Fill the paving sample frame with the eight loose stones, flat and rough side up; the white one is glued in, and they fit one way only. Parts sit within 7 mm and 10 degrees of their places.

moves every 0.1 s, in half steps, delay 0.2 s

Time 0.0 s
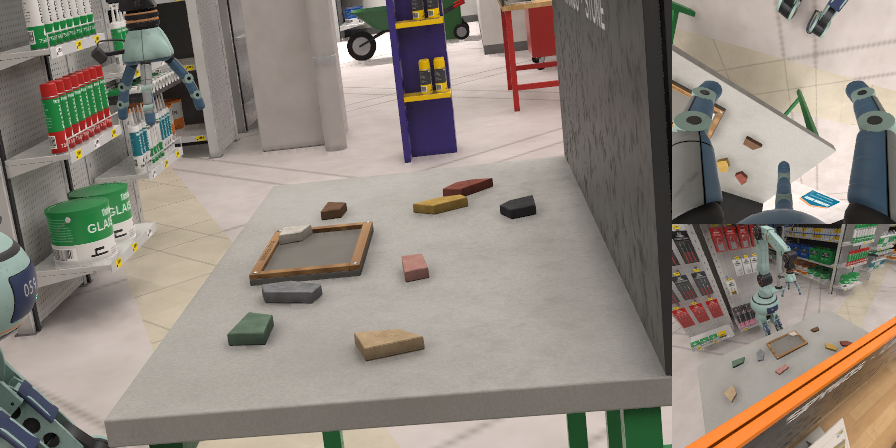C514 R412564752499600500500500600142t500418647i571541647m429541647e332468749

hold
B503499499
B511496498
B522492496
B532487493
B541483491
B549481489
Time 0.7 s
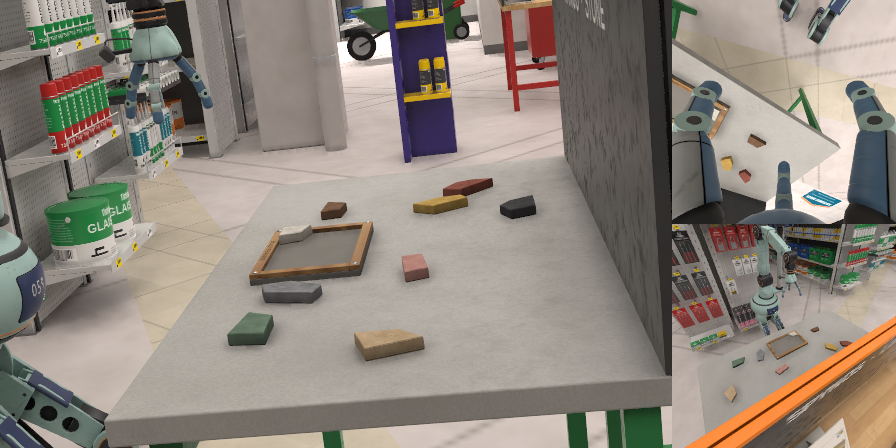C514 R418564749500600500501500600142t500418647i571541647m429541647e337468747

B554479488
B557477488
B559476487
B560476487
B558477487
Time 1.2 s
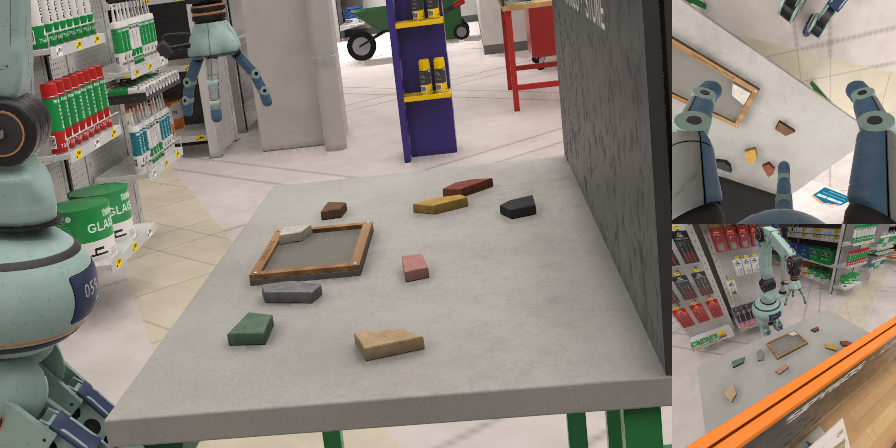C514 R447564733499600500505500600142t500418647i571541647m429541647e364468736

B554479488
B548481489
B541484491
B531488493
B521491496
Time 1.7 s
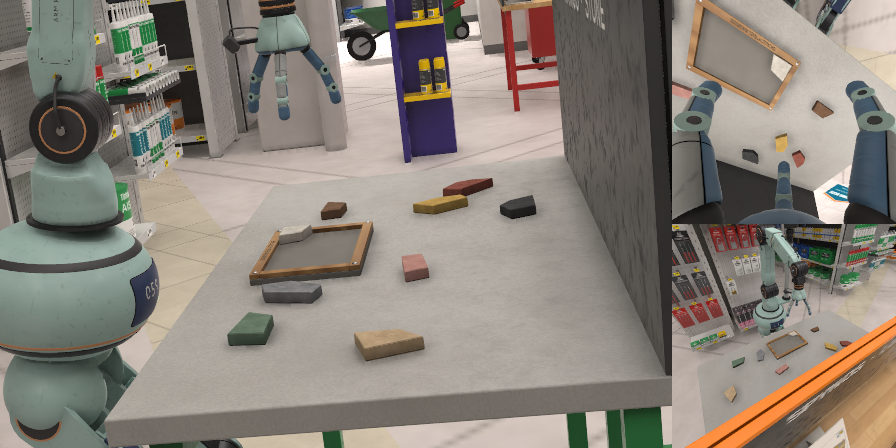C514 R477564715499600500510500599142t500418647i571541647m429541647e394468721

B511495498
hold
hold
hold
hold
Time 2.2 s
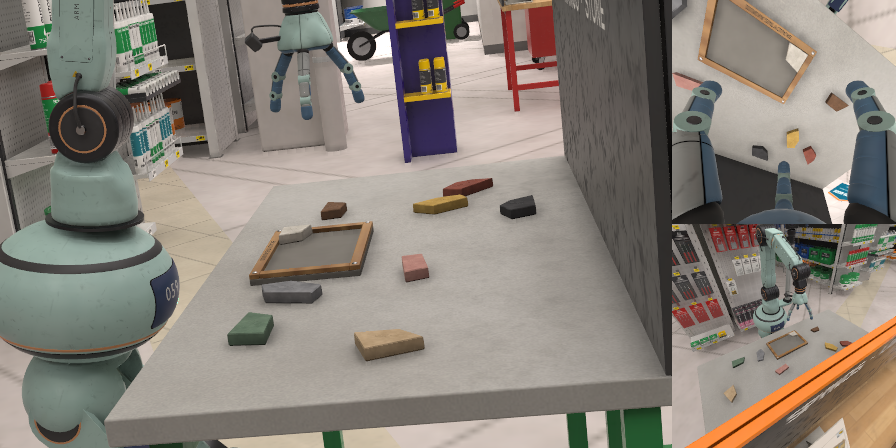C514 R484564710499600500511500599142t500418647i571541647m429541647e404468716

hold
hold
hold
R509506509500506500500t500505500i495497500m505497500
R520512518500514498500t500512500i490494500m510494500
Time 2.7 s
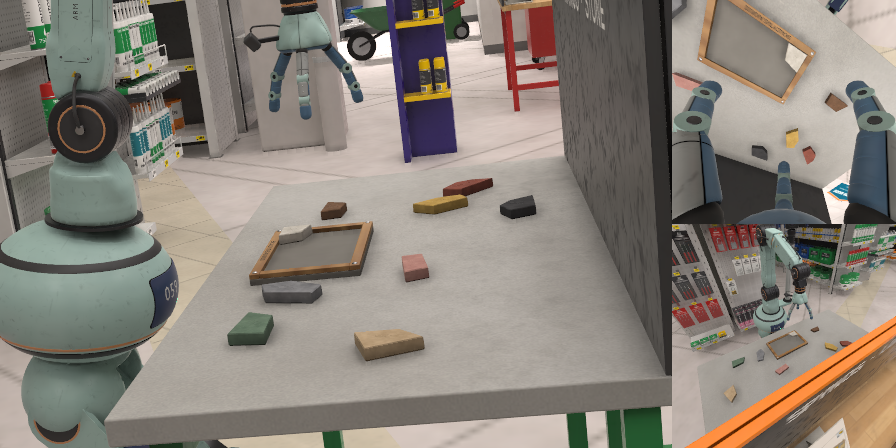C514 R484564711499600500511500599142t500418647i571541647m429541647e404468716

R538524536500528498500i490494500m510494500
R555536552500540500500t500509499i491495499m509495499
R572548566500552500500t500506500i491495500m509495500
R580560577502560500500t500506500i490495500m510495500
R586570581502562498500t500506500i490494500m510494500
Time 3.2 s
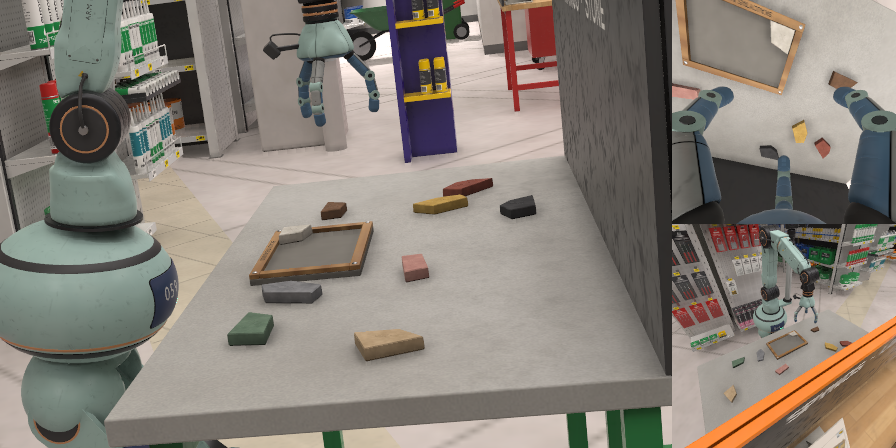C514 R492569718500600500531501595122t500430647i560534647m441534647e413469716

R586578581502562498500t500507500i490494500m510494500
R586580579502564498500t500507500i490494500m510494500
R584578577500562498500t500508500i496498500m504498500
R586574579500562496500t500508500i496498500m504498500
R586566581502564496500t500509500i497498500m503498500
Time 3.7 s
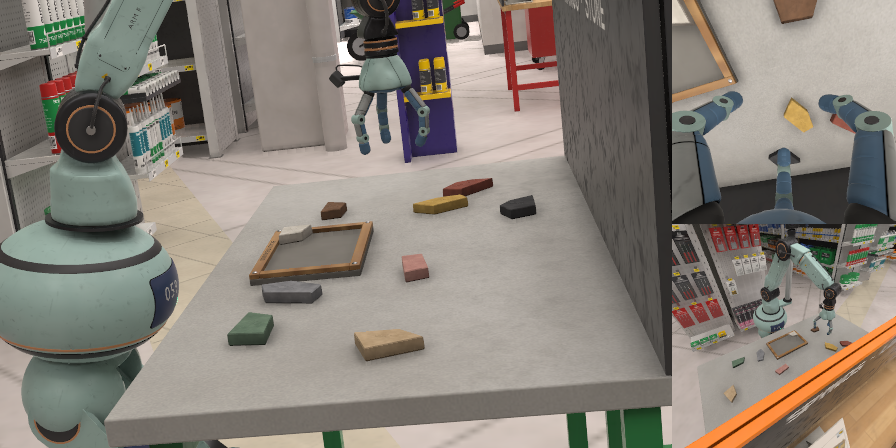C514 R515588739499600500579501561093t500441647i545526647m455526647e442482724

R586552581502564498500t500504500i499500500m501500500
R584540577502560498500t500505500i489494499m511494499
R575528568502554496500t500504500i498499500m502499500
R562516557500546496500t500508499i491495498m509495498
R546506541500532498500t500502500i504502500m496502500
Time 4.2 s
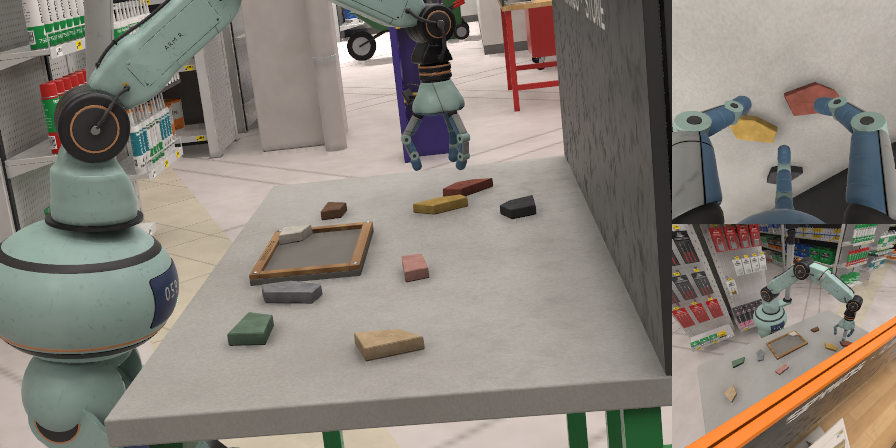C514 R539605761498600499600502506079t500450647i540523647m460523647e464506737

R528502525502518498500
R513500511502510498500
hold
hold
hold
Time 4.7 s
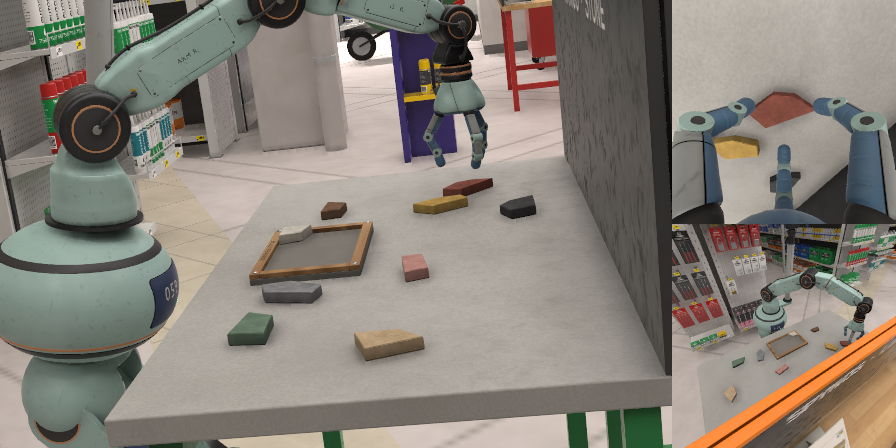C514 R549607771499600500598501479075t500455647i539523646m461523646e471520743

R498506498
R498514498500500498500
R498524498
R498532498
R498538498
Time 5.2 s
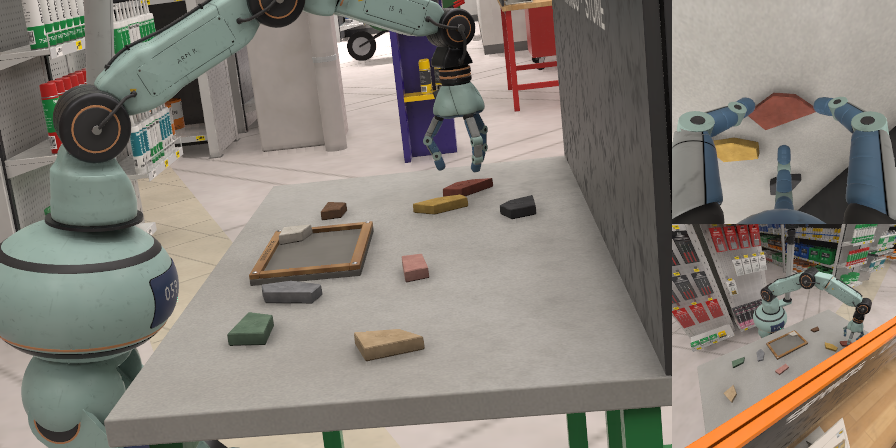C514 R549609771500600500598500479076t500455647i540523646m460523646e471519742

R500536500500498500500t500503500i496498500m504498500
R500528500t500504500i495497500m505497500
R500518500t500503500i497498500m503498500
Rt500504499i496497499m504497499
Rt500501500i500500501m500500501
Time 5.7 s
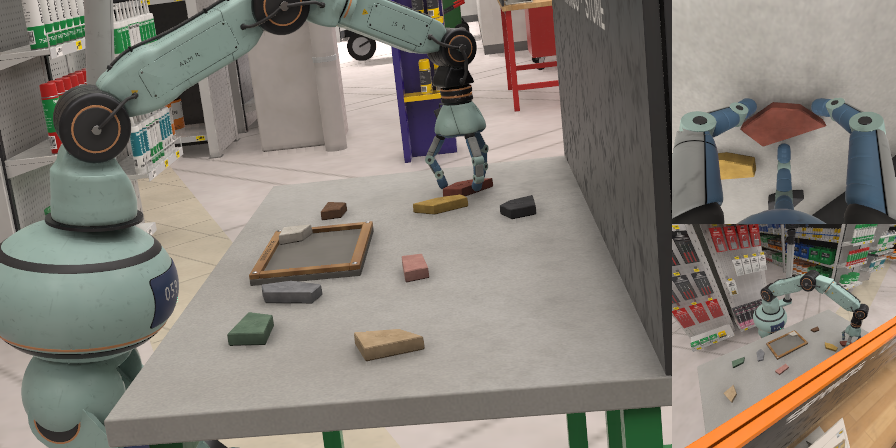C514 R549618770500600500598500480069t500457647i537521646m463521647e472523743

Rt500506500i495497500m505497500
Rt500511500i490494500m510494500
R500502500t500512500i489494500m511494500
Rt500502500i499499500m501499500
Rt500502499i496498498m504498498
Rt500506497i491495496m509494496
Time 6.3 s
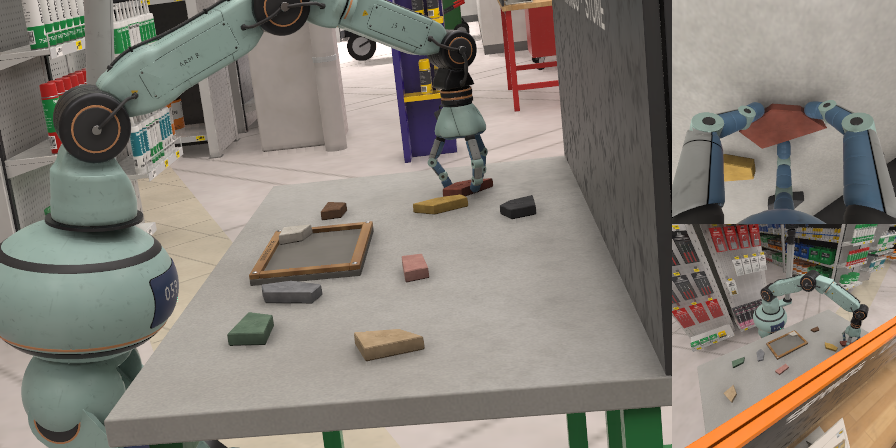C514 R549619770500600500598500480052t500466647i530517647m470517647e473523743

Rt500508497i488494496m512492496
Rm511493496
hold
hold
R500488500
R498476500500502500500
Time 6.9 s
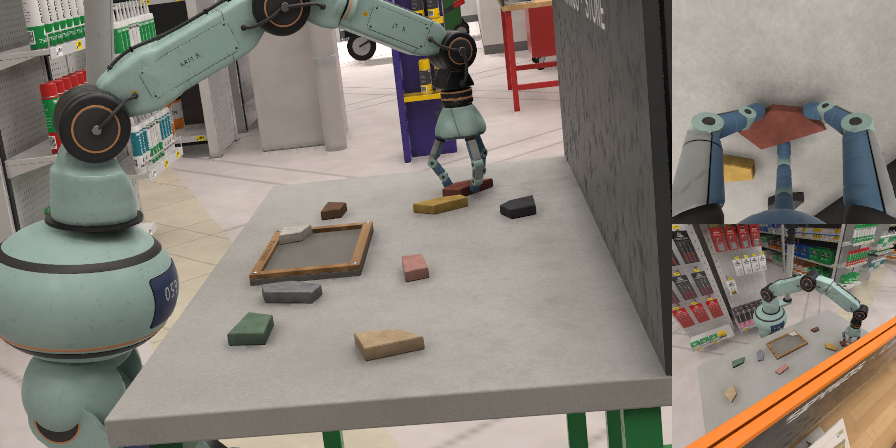C514 R549619770500600500598500480051t500467646i529516646m471517646e473523743

R491464491500508500500
R478458480500518502500
R458460459500534502500
R440470441500550500500
R424484424500566500500
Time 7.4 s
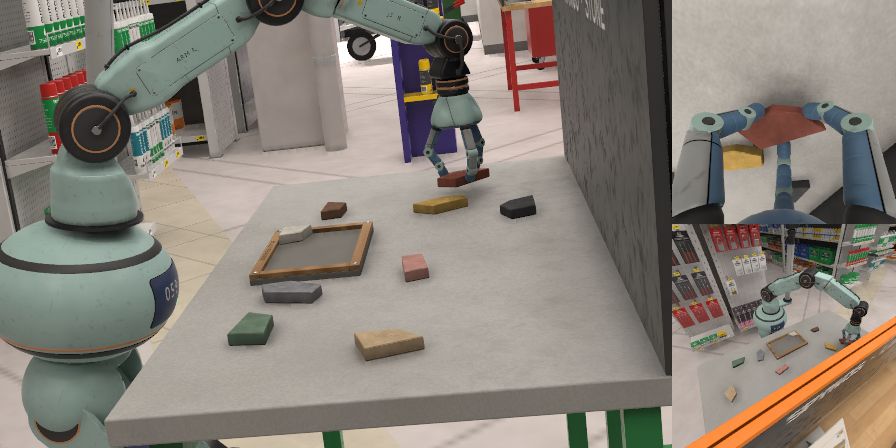C514 R547612768500600500596500473050t500467646i529516646m471517646e470517741

R413496412500576502500
R407498408500578502500
R409498410500578502500
R409500410500578502500i491496497m510492496
R407500410500580502500
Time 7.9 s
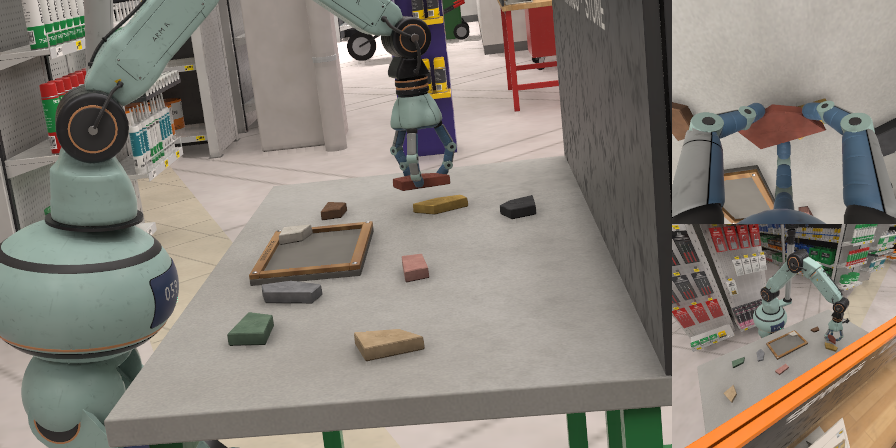C514 R525608747501600500562500421050t500467646i528516646m471517646e456495729

R407498410500580502500
R407498408500578502500
R409500408500578502500
R407500410498578502500
R407500410498578502500
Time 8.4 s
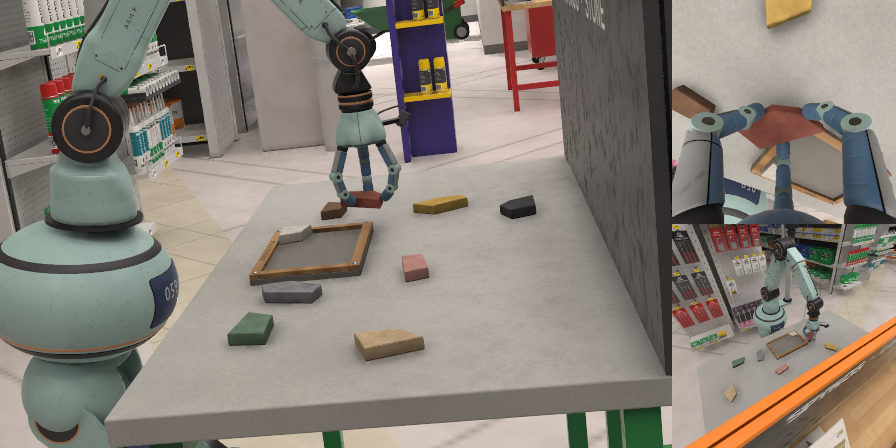C514 R499608723501600501491501400050t500467646i528516646m470516646e440481718

R409502410500578502500
R420504419500568502500
R435504433498556502500
R455504453498540502500
R473504473500524502500
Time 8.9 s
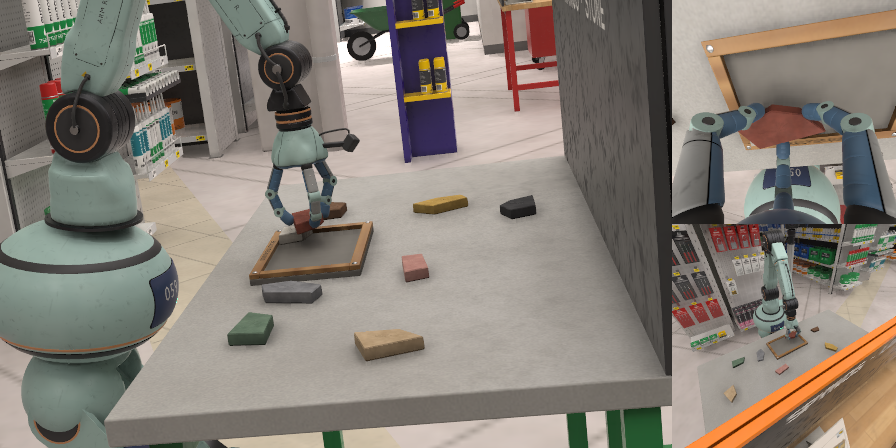C514 R476609701501600501431501428050t500467646i528516646m470516646e426474711

R489502487500510502500
hold
hold
hold
R506500499498496500500
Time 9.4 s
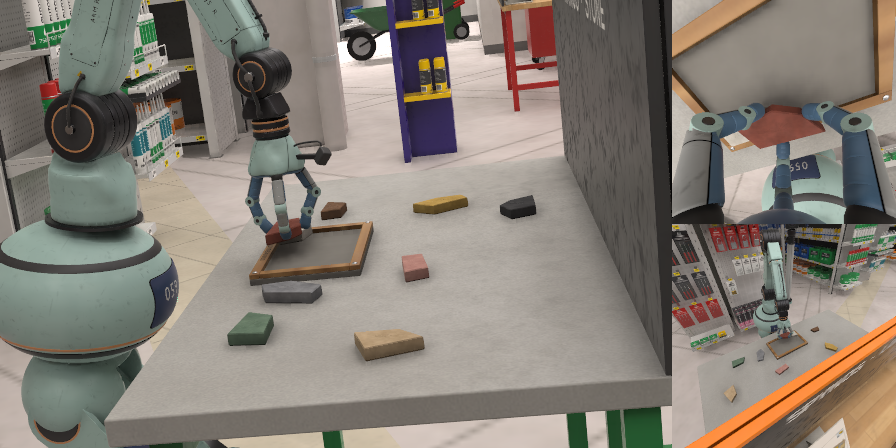C514 R467610692500600500414500449050t500467646i528516646m470516646e424473709

R510502499498492500500
R506506499
R502510498500498500500
R500514500
R500518500
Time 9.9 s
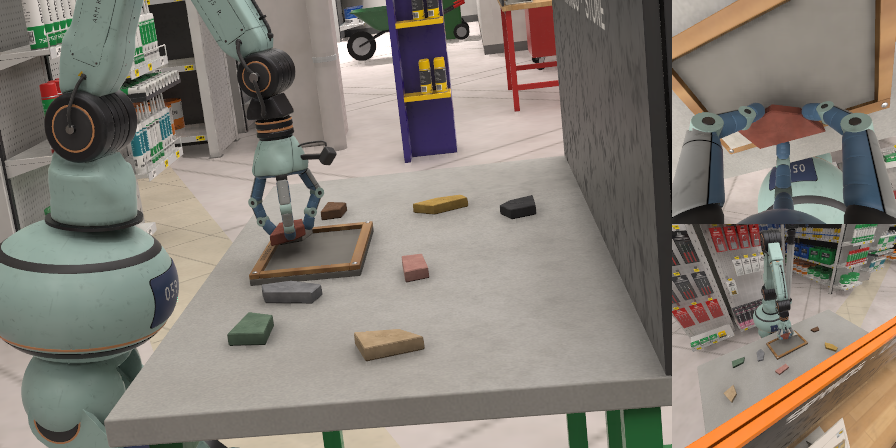C514 R468610691500600499416500446050t500467646i528516646m470516646e425474709

R500516500
R498512500
R496506504
R494500503t500508498i493496498m512493496
R496498502
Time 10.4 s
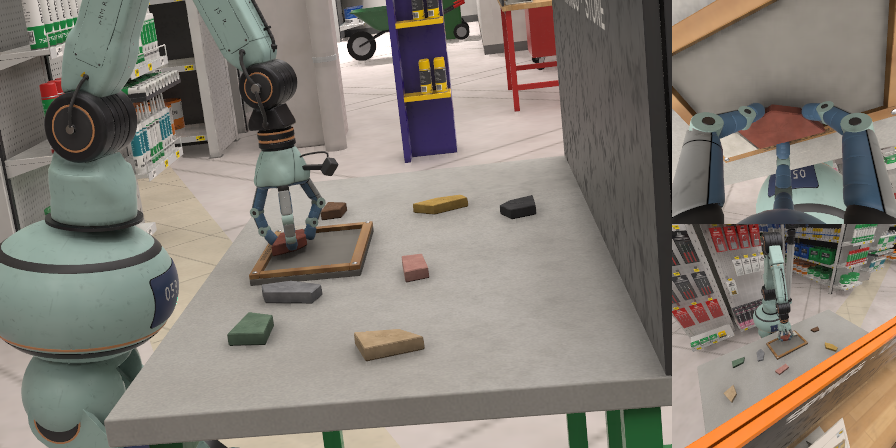C514 R468615691500600499416500446050t500467646i528516646m470516646e429476708

Rt500506498i495497499m509494497
R500502500t500502499i498499499m503498499
Rt500499500i500501500m499500500
Rt500497500i502502500m497501500
Rt500495500i504503500m495502500
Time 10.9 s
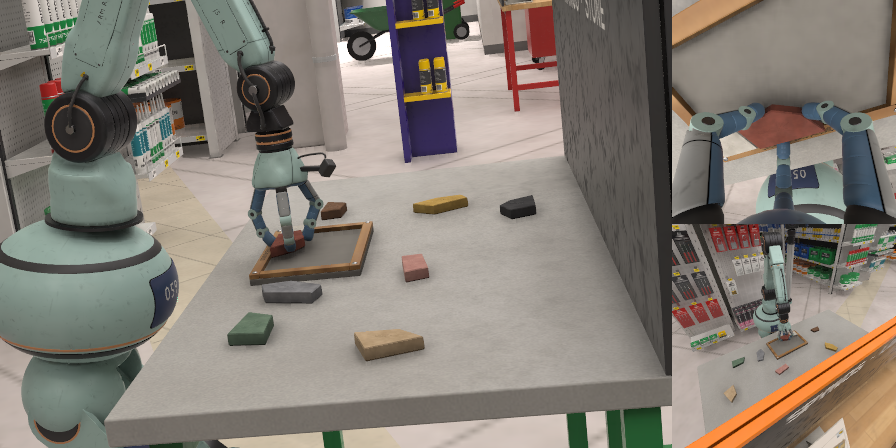C514 R467615692500600499416500446051t500466646i529516646m470516646e429476708

Rt500494500i506504500m494504500
Rm494504501
Ri503502501m495504501
Rm496503501
R500500500m497503501
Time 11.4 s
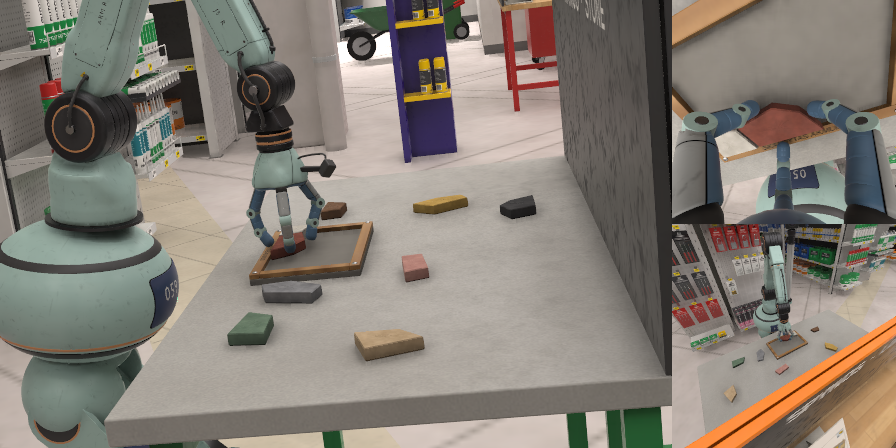C514 R467615692500600499416500446062t500460646i533519646m465519646e429476708

hold
hold
R500494500
R500488502
R503480512502496500500m502499500
R507476529502490500500m500499500
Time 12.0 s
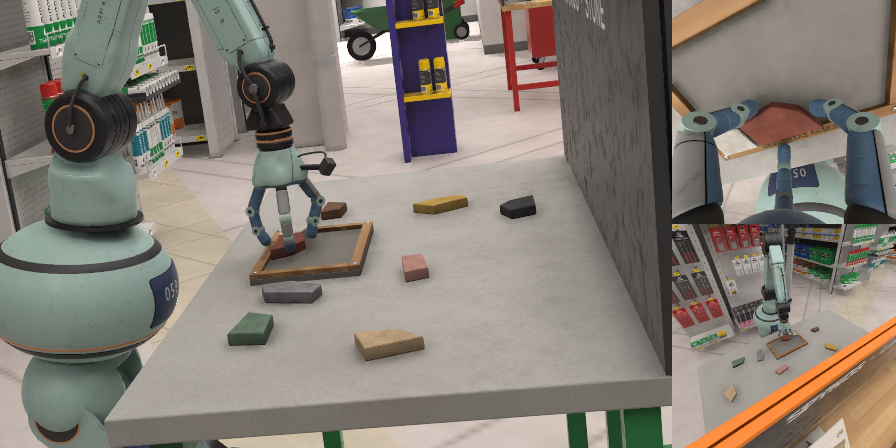C514 R467614692500600499416500446068t500459646i535520647m462522647e428475708

R514478554500482500500t500503500i495497499m505497499
R522484581500476500500t500501501i499500500m503498500
R527492603500468500500t500503500i496498499m505497499
R530498616502464500500t500499500i502501500m501500500
R531500624502462500500
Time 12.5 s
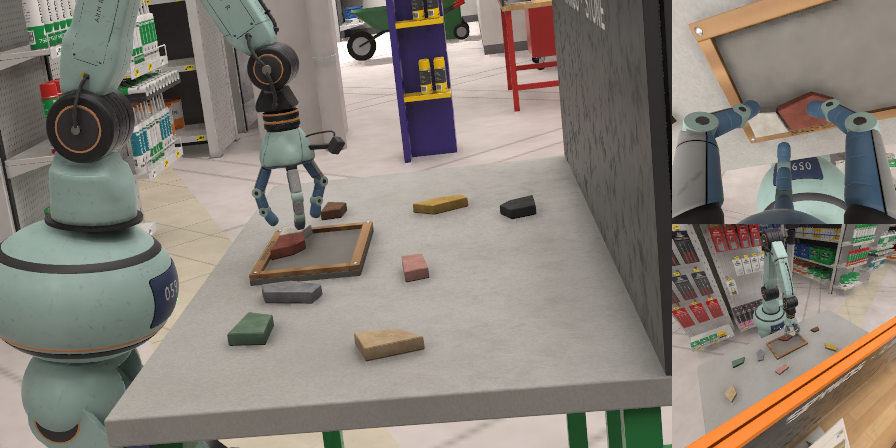C514 R471609704500600500424500436063t500460646i533519646m465520647e424473713

R533500626502460500500t500499500
R531502626502460500500m499500500
R531504624502460500500
R529508610504466500500
R525512591504472498500
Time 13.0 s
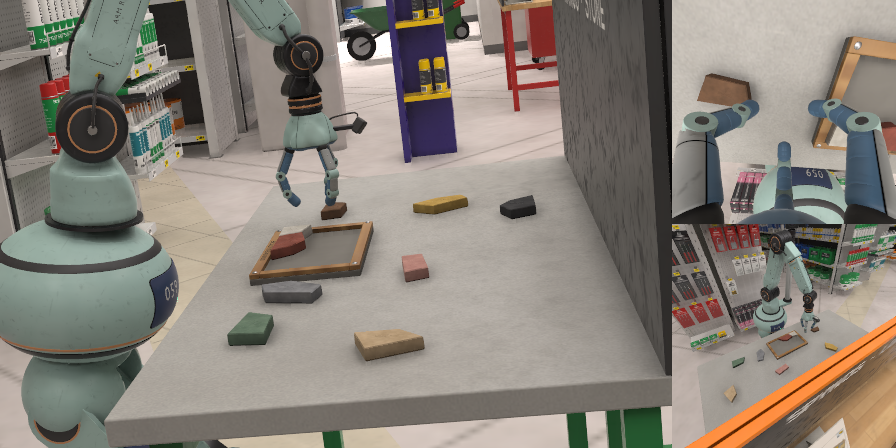C514 R480609740500600499455499411064t500460646i534520646m466520647e430476722

R515510564502480498500
R508508539502488500500
R504504519502494500500
hold
hold
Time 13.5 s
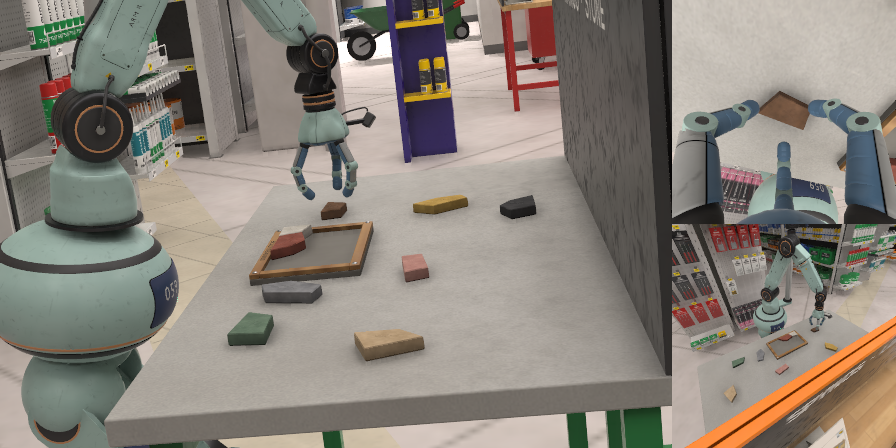C514 R485611758500600499474499403064t500460646i535520646m465520647e437480732

hold
R500504498
R500510498502500500500
R498516498
R498522498
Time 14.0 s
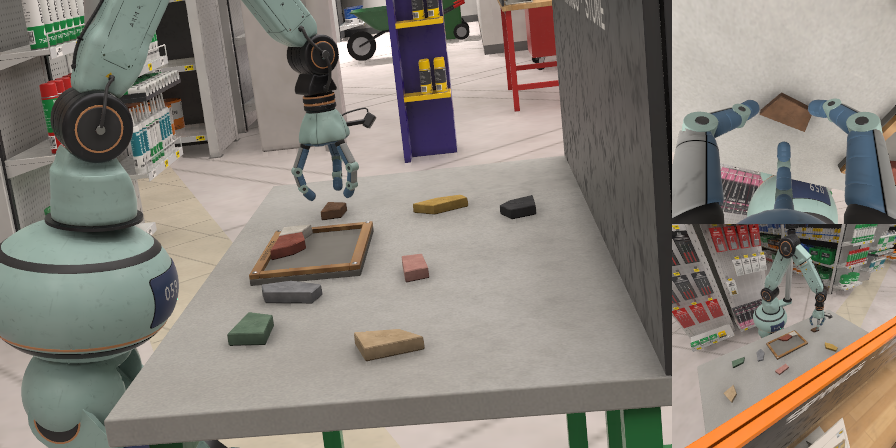C514 R485611758500600500474500403064t500460646i535520646m465520647e437481732

R500526498
R500526500t500504500i497498500m503498500
R500518500t500503499i496498499m505497499
R498510500t500503500i497499500m503498500
R500504500t500503499i496498499m504498499
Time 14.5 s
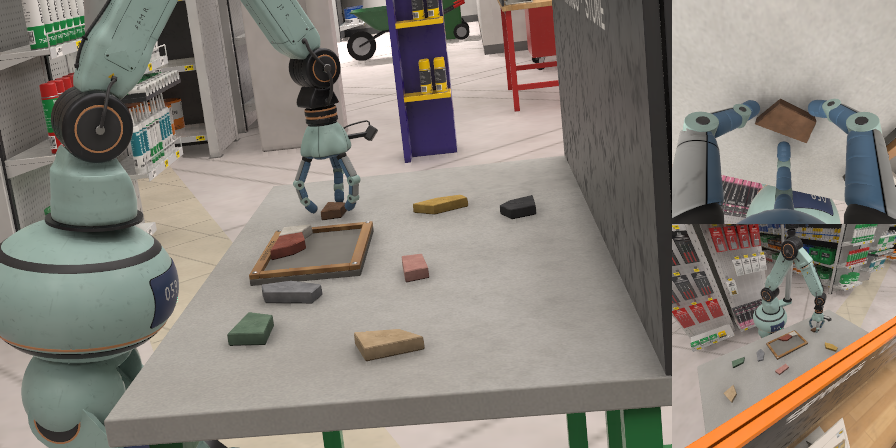C514 R485618758500600501474501403061t500462646i534519646m466519647e441483733

R500502500t500499501i501501501m500500501
Rt500503500i496498500m505497499
Rt500503501i497498501m503498501
Rt500511500i490494500m510494500
Rt500511500i490494500m510495500
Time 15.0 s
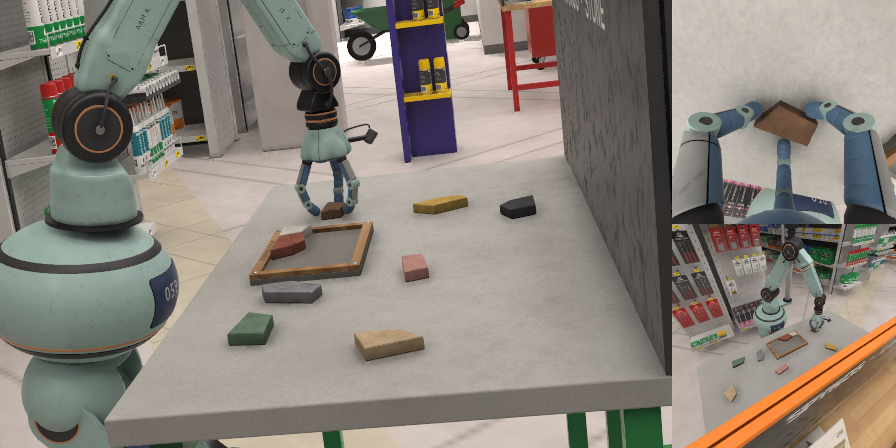C514 R485619758500600501474501403053t500465646i530518646m471516646e442484734

Rt500511500i501500500m506497500
Rt500501499i497499498m504498498
Rt500503497i491496495m509495495
Rt500504497i484492494m512493494
Rt500502499i490496497m508497497
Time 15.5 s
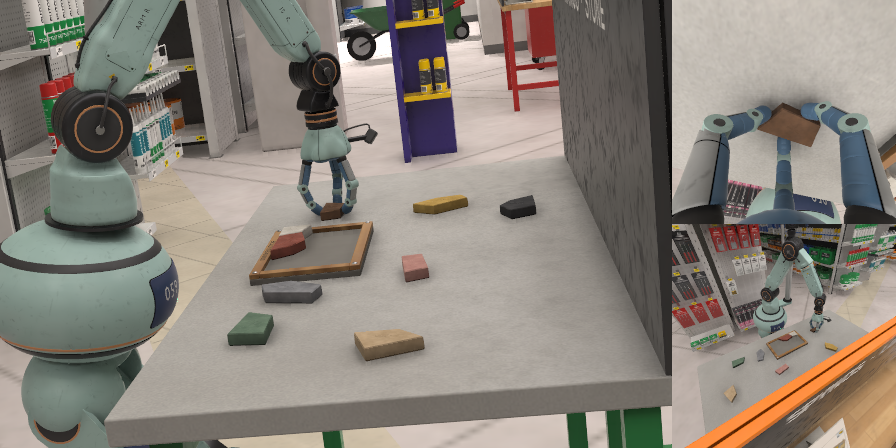C514 R485619758500600501474501403040t500474647i527515647m476513647e442484734

Rt500503499i490497497m509498497
Rt500504498i489497496m511498496
Rt500505498i487496496m513498495
R500498500
R500490500500500502500
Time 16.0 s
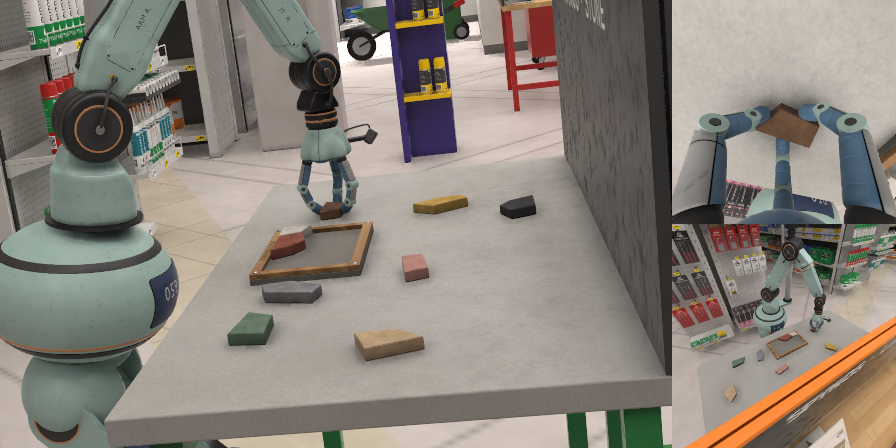C514 R485619758500600501474501403038t500473645i525513646m476512646e442484734

R500478498498500502500
R501466486
R503458472500498500500i486497495
R504462446
R507472418500496500500
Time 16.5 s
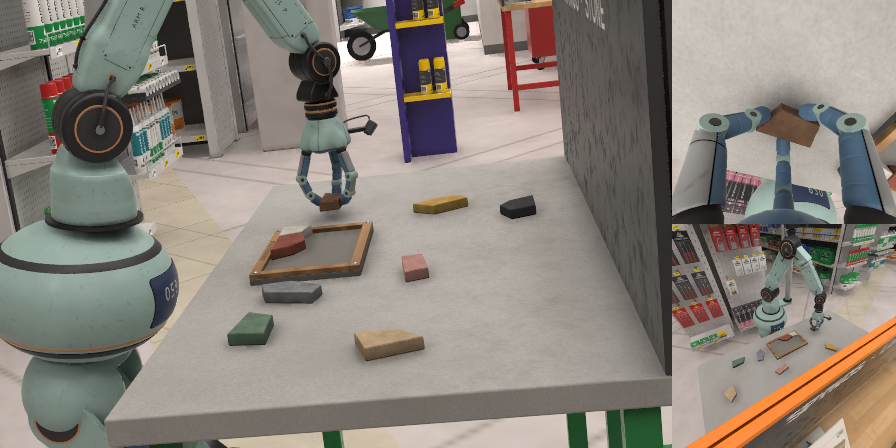C514 R485614757500600500474500403038t500474645i525513646m477512646e439482732

R509486396498494500500m513497495
R508496382498494500500
R509500378498494500500t500503499m514497495
R511500374498494500500i486496495
R509502374498494502500
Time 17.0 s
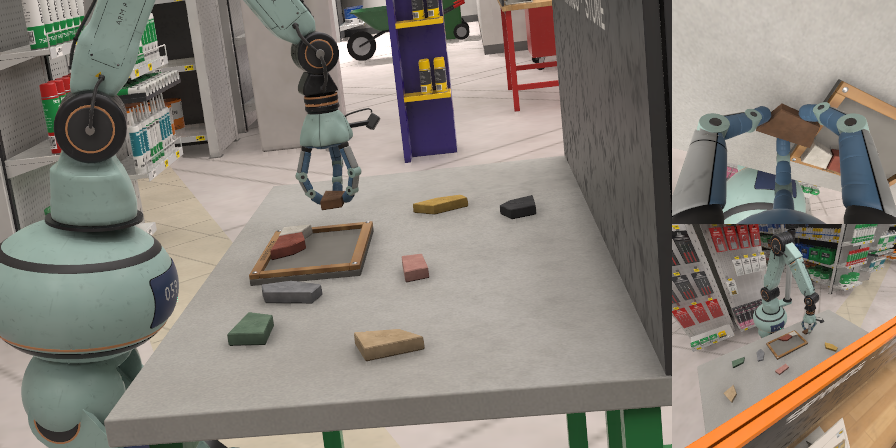C514 R487608730500600501479501402038t500474645i525514646m476513646e434477721

R509504378498494502500m514498495
R510506388498496500500
R508508406498496500500
R505506434i486497495
R502504462496498500500t500502499
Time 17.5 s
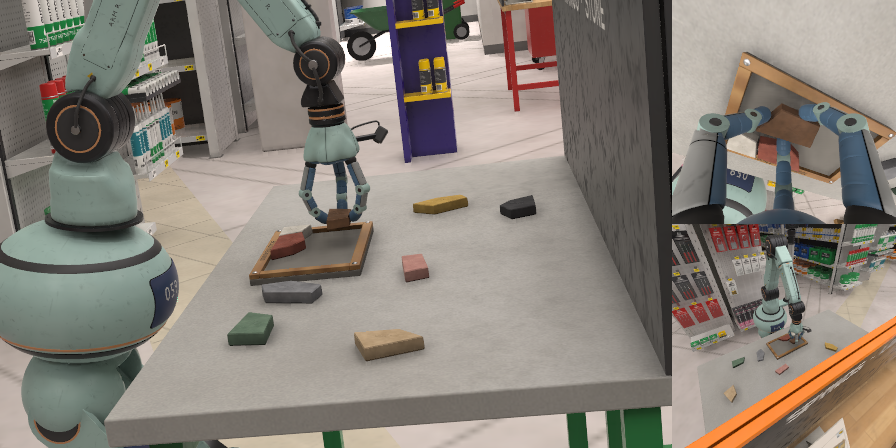C514 R489609698499600501484501401038t500474645i525514646m477513646e435478711

R502502484
hold
hold
R500500500t500502500m514498495
hold
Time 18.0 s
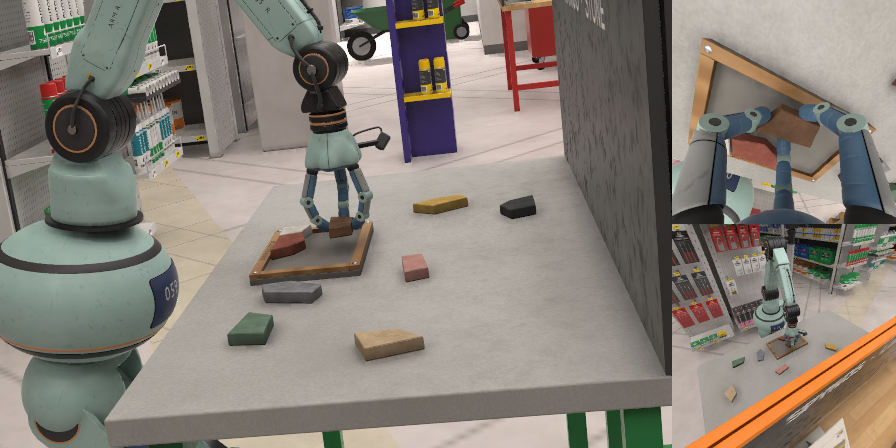C514 R490610691499600500485500401038t500474645i525514646m477513646e437480707

R498502498
R498504496500502498500
R498506496i486498495
R500508500
R500514500t500501499m514499495
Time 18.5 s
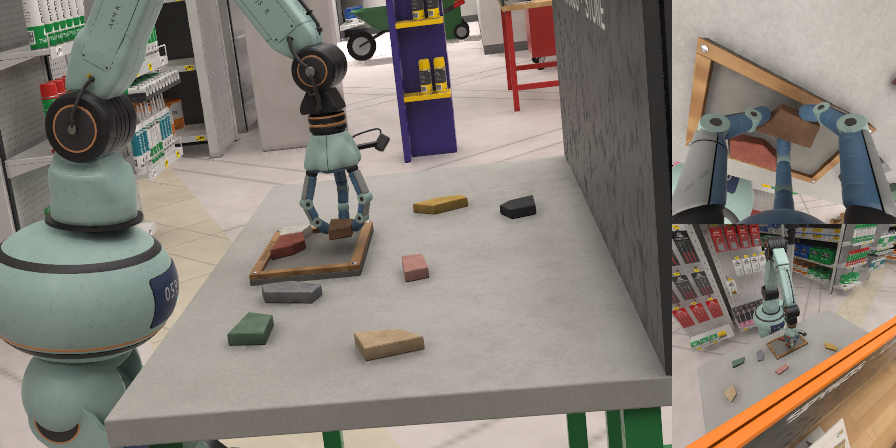C514 R489611690500600500484500401038t500474645i525514646m477513646e437480707

R500520500
R500518500
R500510500t500501500
R502504500
R506502501
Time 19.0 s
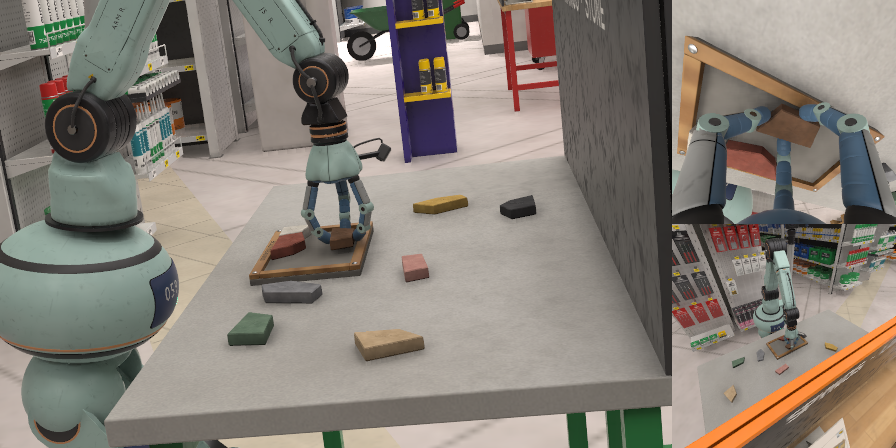C514 R489615690500600500484500401038t500474645i525514646m476513646e440482706

Ri485498495m514498495
R502500500502500500500i489498497m510498497
Rt500501500i496499499m504500499
Rt500499500i501500500m499501500
Rt500496500i503502500m498502500
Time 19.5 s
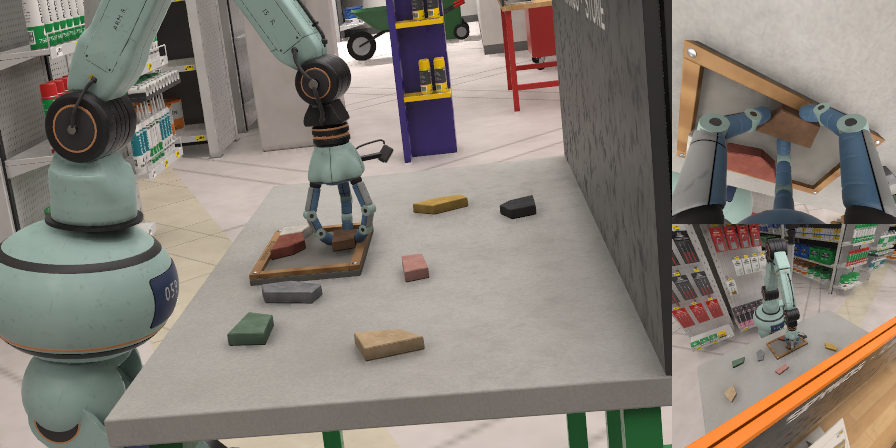C514 R490615690500600501484501401038t500474645i525514646m476513646e441482706

Rt500494500i505503500m496502500
Rt500493501i506504501m494504500
Rt500494501
Rm497502500
Ri503502500
